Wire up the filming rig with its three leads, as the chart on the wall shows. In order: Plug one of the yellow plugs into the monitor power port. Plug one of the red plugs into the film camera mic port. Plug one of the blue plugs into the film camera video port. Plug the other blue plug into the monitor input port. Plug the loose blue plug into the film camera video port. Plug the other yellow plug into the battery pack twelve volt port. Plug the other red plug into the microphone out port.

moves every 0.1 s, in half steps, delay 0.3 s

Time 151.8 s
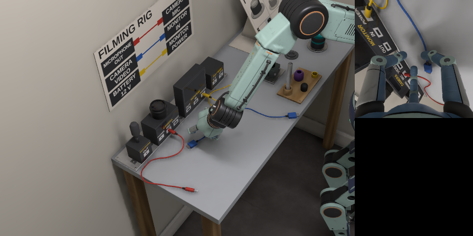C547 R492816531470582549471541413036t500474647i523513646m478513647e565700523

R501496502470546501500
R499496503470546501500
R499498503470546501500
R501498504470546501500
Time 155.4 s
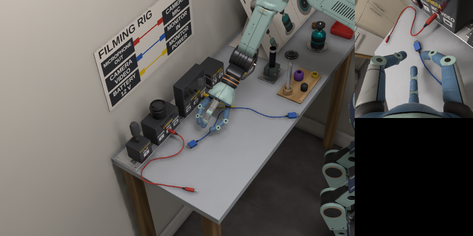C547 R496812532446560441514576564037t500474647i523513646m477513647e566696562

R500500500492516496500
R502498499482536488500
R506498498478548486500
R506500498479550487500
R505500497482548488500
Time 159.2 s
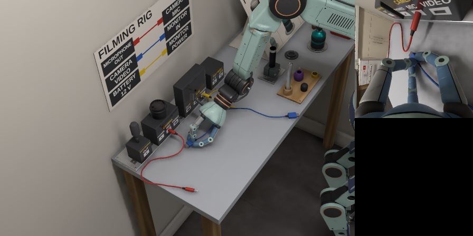C547 R484819524434557452546582534006t500498639i515503644m485503645e560705553

hold
hold
hold
R506490498501502487500
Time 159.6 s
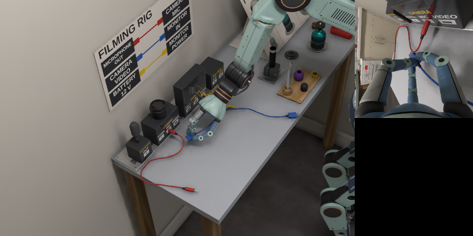C547 R484814524434557452546582534006t500498639i515503644m485503645e563700553

R514482495504506473500t500510494m536488472
R517484496509512467500
R514494500514520464500
R506500506516528467500i464489473m537488471
R500502510517536472500
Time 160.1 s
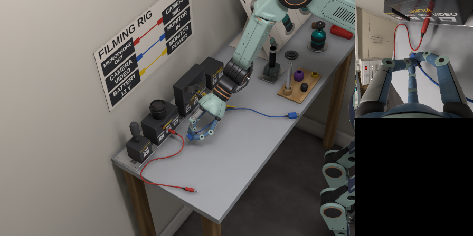C547 R486812523440567455558574534006t500498639i515503644m485503645e566694550

R495504511511542481500
R494504509507548486500
R494504506505552489500t500509495i464488472
R493504507504554492500
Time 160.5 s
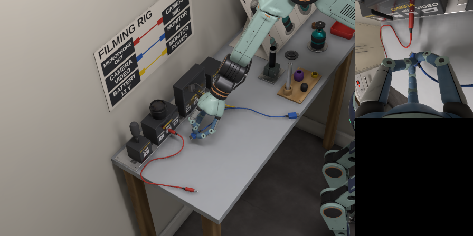C547 R487813526449583479581555521006t500498639i515504644m485503645e569690544

R493506507505556497500
R491504508507556503500t500508495i463488471m538489470
R490504510514552510500
R488506511522548519500
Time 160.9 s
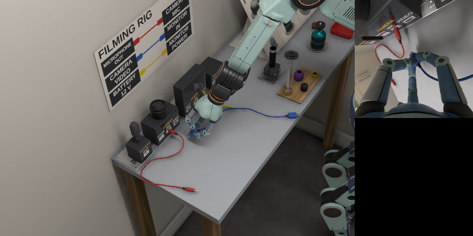C547 R486814528451587502586549488006t500498640i515504644m485503645e569691538

R485508510526540528500
R485510510527534537500
R485510513522528540500
R482510512516520538500
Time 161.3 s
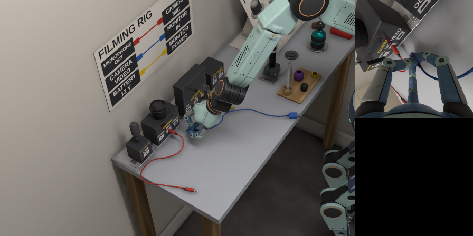C547 R484815531447580527573560468006t500498640i515504644m485504645e566696529

R488506508508510523500t500507496i462488470m538488469
hold
hold
R500502500501500502500
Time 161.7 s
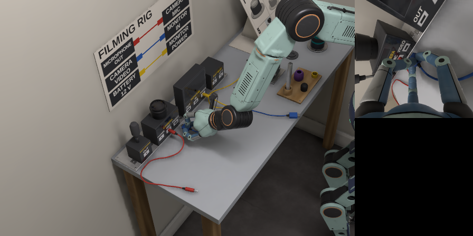C547 R480816534435559548548581466006t500498640i515504644m485504645e562706522

R500502500
hold
R498500501t500506497i462489470m539489468
R490500507503500501500
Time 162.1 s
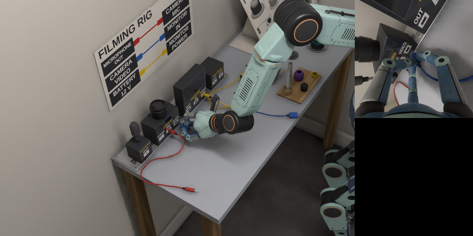C547 R479816534434557549546582466006t500498640i515504644m485504645e562706522

R483502511505500504500
R483502511
R488500511
R492498506t500515489i466485474m535485472
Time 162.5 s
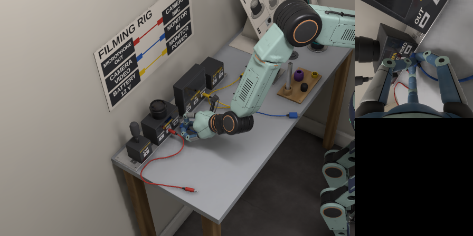C547 R477816536433555550545583468006t500498640i515504644m485504645e561708522

R493500504
hold
hold
hold
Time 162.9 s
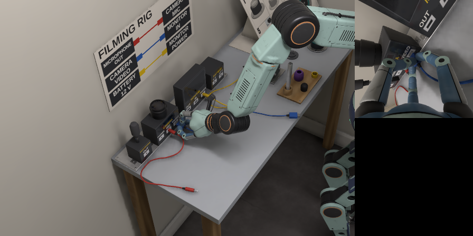C547 R476816537433555550544584468006t500498640i515504644m485504645e560709523

R495502503
R493502504
R492502506
R492502506
R490502507
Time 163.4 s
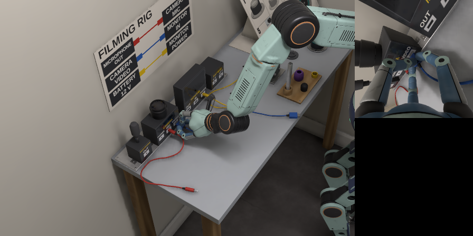C547 R475816537433555550544584468005t500499639i515504644m485504645e560709523

R488502508
hold
hold
R490504507
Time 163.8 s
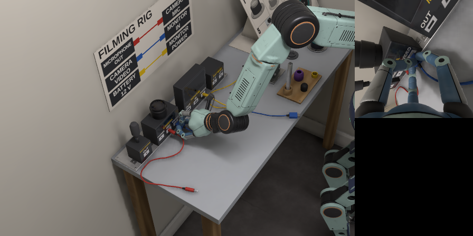C547 R475816538433555550544584468005t500500639i515504644m485504645e560709524

R488504508
Rt500512492m535485473
hold
hold
R490502507t500507495i470488480m530487479
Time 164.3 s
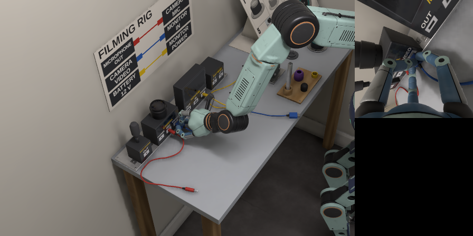C547 R475816538433555550544584468005t500500638i516503644m485504645e560709524

R492502506t500505497i473489483m528488482
R493502504t500500501i479492488m522491487
R493500504t500488506i492499498m508499497
R495498503t500480508i502505502m498505501
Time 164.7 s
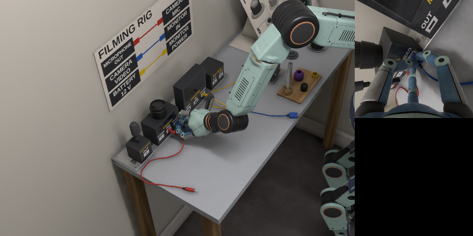C547 R475816538433555550544584468005t500501638i516503644m485504645e560709524

Rt500478507i504506502m495507502
R498502501t500484503i506508501m493509501
R502504499t500493501i504508501m493508501
R502506496t500494501i501505500m493508501
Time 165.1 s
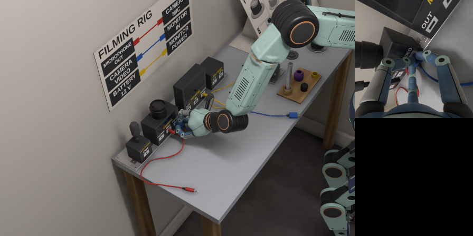C547 R475815538433555550544584468017t500487645i518505646m484506646e560708524

R504508495t500497502i499501500m496504502
R503508498t500506498i489494495m507496497
R502506499t500517493i477486488m520488489
R501504497t500527485i468481477m531482478
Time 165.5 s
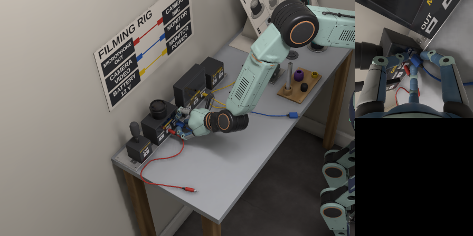C547 R475816538433554550544584468031t500477646i521513647m482511646e560709524

Rt500520489i472485481m528486481
Rt500514492i470486479m530487479
R500502500t500515491i467485476m532486477
Rm532486476
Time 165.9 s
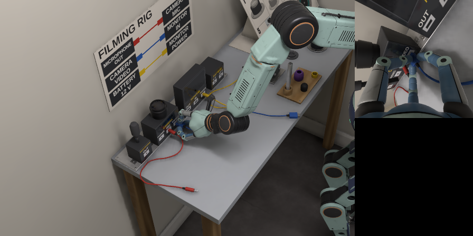C547 R476817537433555550544584468011t500492640i516505644m485504643e560709523

R498502501
R498502501t500516490m533486475
hold
R498504501
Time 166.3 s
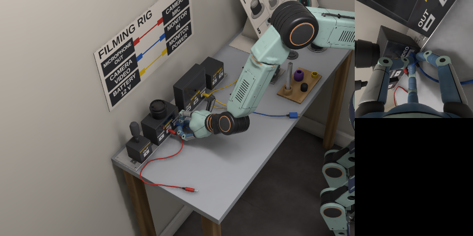C547 R476817537433554550544584468010t500492640i516505644m485503644e560709523

hold
hold
hold
R495502503
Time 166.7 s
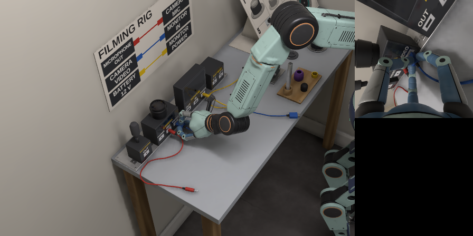C547 R476817537433554550544584468010t500492641i516505644m486503644e560709523

R490502507
R487502509
R483504511
R480504513
R480504513
R482504512
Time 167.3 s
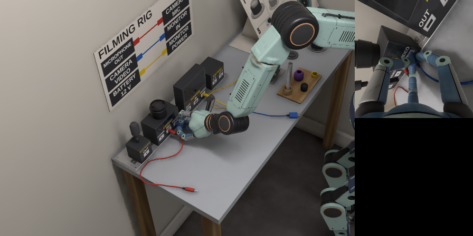C547 R475817538433555550544584468008t500496639i516504644m486504644e560710524

hold
hold
R487504509
R488502508t500508496i468487478m531486478
R491500504t500505498i472489482m527489482
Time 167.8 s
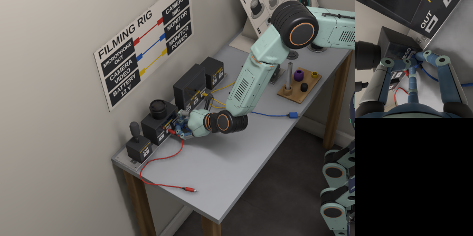C547 R474817538433555550544584468006t500498637i516504644m486504644e560710524

R492498503t500503499i474489484m525489484
R494498502t500498502i480492490m519493490
R497496499t500487506i494500498m505501498
R501498497t500480508i504506502m495507502
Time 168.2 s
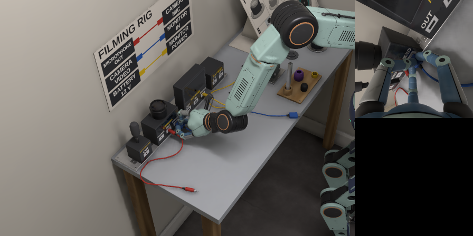C547 R474816538433555550544584468006t500498638i516503644m486504644e560709524

R503500498t500480507i505507502m493508502
R508500494t500489503i504508502m493509502
R512496492t500498501i500506501m495507502
R512498492t500502500i498502500
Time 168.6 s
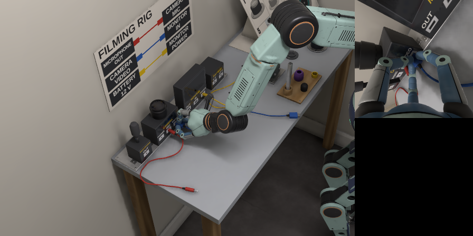C547 R475816538433555550544584468023t500480646i520507646m484507645e560709524

R510500493t500505500i495498500m501500501
R508502494t500507497i490494496m508494496
R508502494t500504500i496498500m503497500
R507504496t500503500i497498500m503497500
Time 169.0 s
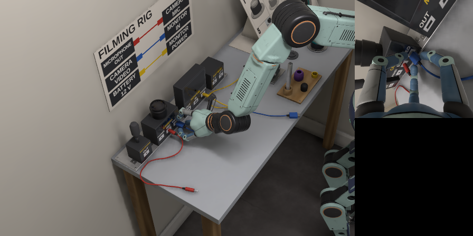C547 R477816536433554550544584468029t500479647i519511647m481513647e561708523

hold
R502502499t500508497i489494495m510494495
Rt500502500i498499500m503498500
Rt500506497i491495495m509495495
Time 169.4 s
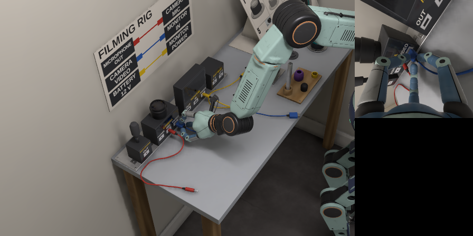C547 R478816535433555550544584468018t500483646i514509646m485509646e561708522

R498500501t500504498m505497497
R498502501i494496497m505497497
Rt500503499i495497498m504498498
R497500502i494497498m506497498
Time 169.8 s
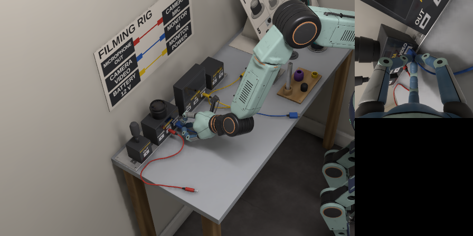C547 R479816535433555550544584468003t500490643i508504643m492504643e561708522

R495500503t500503499i493497497m507497497
Rt500504499i493496496m508496496
Rt500494503i506504503m495503503
Ri507504504m494504504
